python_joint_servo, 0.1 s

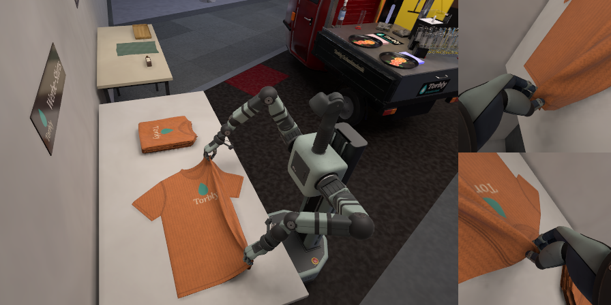R joints 153 8 -19 117 -14 -1 -15, 509 -305 98, -1 1 -100, 100 0 -1, 0, tips 14 37 102, 18 49 105, 3 48 104, -10 44 102. L joints 149 54 30 114 47 3 -39, 509 314 100, -1 0 -100, -100 0 1, 0, tips 16 -36 103, 20 -49 106, 3 -48 105, -11 -44 103. Torso joints 617. Base. Camera 815 778 1196, -26 -68 -68, -95 32 5
right.servo_j([2.672, 0.137, -0.334, 2.034, -0.249, -0.014, -0.264])
right.gripper.move(0.000)
right.move_thumb(0.014, 0.037, 0.102)
right.move_index(0.018, 0.049, 0.105)
right.move_middle(0.003, 0.048, 0.104)
right.move_ring(-0.010, 0.044, 0.102)
left.servo_j([2.598, 0.945, 0.517, 1.991, 0.812, 0.059, -0.675])
left.gripper.move(0.000)
left.move_thumb(0.016, -0.036, 0.103)
left.move_index(0.020, -0.049, 0.106)
left.move_middle(0.003, -0.048, 0.105)
left.move_ring(-0.011, -0.044, 0.103)
torso.move(0.617)
base.move(0.000, 0.000, 0.000)

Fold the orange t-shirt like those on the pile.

right.servo_j([2.735, 0.122, -0.342, 2.016, -0.247, -0.094, -0.249])
right.move_thumb(0.017, 0.059, 0.090)
right.move_index(0.017, 0.031, 0.097)
right.move_middle(0.003, 0.041, 0.101)
right.move_ring(-0.010, 0.043, 0.102)
left.servo_j([2.658, 0.927, 0.528, 1.973, 0.855, -0.009, -0.669])
left.move_thumb(0.017, -0.060, 0.089)
left.move_index(0.016, -0.031, 0.098)
left.move_middle(0.004, -0.040, 0.101)
left.move_ring(-0.011, -0.043, 0.102)
